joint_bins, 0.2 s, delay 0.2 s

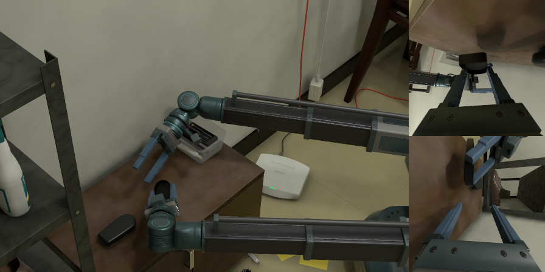R joints 12 154 214 68 -69 17, 928 -153 464, 53 77 -35, 32 20 93, 70. L joints -3 201 218 67 -86 -70, 872 -90 453, 1 -92 -40, 94 14 -30, 48. Torso joints 60. Camera 794 1109 1817, -2 -72 -69, -100 2 1

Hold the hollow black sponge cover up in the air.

129 128 128 133 125 127 223 128 124 124 131 132 156 149 128
